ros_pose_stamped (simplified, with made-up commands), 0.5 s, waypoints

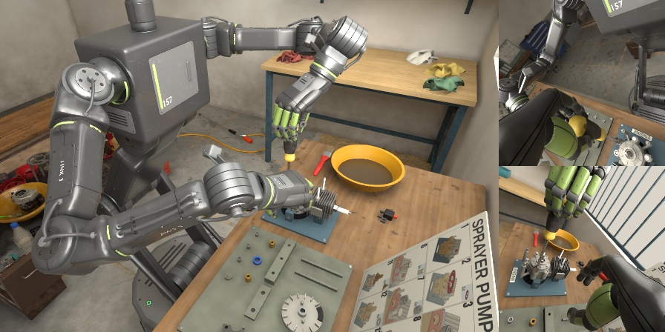R 477 -141 1013, -2 33 -94, 49 83 27, 46, tips 15 16 124, 23 77 125, 6 77 125, -10 40 66, -21 39 59. L 423 -3 1103, 0 0 -100, 60 80 0, 24, tips 16 -28 124, 21 -67 126, 4 -67 126, -13 -60 121, -27 -62 109. Base. Camera 651 -596 1476, -40 70 -60, 87 48 -2
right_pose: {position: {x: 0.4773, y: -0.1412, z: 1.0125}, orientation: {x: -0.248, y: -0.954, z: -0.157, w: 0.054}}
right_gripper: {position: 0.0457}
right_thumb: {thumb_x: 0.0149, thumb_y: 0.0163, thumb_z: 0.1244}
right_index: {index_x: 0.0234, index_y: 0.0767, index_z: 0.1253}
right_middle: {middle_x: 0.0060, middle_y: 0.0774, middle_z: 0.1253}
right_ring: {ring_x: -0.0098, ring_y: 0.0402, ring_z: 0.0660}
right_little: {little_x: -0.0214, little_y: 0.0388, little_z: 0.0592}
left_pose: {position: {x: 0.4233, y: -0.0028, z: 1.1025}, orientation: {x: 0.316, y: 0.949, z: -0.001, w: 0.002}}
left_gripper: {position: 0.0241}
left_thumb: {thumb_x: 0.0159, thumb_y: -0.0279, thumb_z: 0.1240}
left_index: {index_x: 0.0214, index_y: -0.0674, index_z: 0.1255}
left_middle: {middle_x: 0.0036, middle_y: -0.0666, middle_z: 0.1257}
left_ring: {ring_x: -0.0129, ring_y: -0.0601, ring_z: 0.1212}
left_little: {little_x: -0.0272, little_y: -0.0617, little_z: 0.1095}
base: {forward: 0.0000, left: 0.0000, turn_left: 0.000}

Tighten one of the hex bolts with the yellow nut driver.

right_pose: {position: {x: 0.4774, y: -0.1408, z: 1.0124}, orientation: {x: -0.248, y: -0.954, z: -0.157, w: 0.054}}
right_thumb: {thumb_x: 0.0149, thumb_y: 0.0165, thumb_z: 0.1244}
right_index: {index_x: 0.0227, index_y: 0.0767, index_z: 0.1252}
right_middle: {middle_x: 0.0060, middle_y: 0.0774, middle_z: 0.1252}
right_ring: {ring_x: -0.0098, ring_y: 0.0402, ring_z: 0.0658}
right_little: {little_x: -0.0209, little_y: 0.0389, little_z: 0.0587}
left_pose: {position: {x: 0.4234, y: -0.0021, z: 1.1026}, orientation: {x: 0.314, y: 0.949, z: 0.002, w: 0.003}}
left_gripper: {position: 0.0260}
left_thumb: {thumb_x: 0.0158, thumb_y: -0.0257, thumb_z: 0.1242}
left_index: {index_x: 0.0212, index_y: -0.0695, index_z: 0.1256}
left_middle: {middle_x: 0.0036, middle_y: -0.0686, middle_z: 0.1258}
left_ring: {ring_x: -0.0129, ring_y: -0.0616, ring_z: 0.1212}
left_little: {little_x: -0.0271, little_y: -0.0632, little_z: 0.1095}
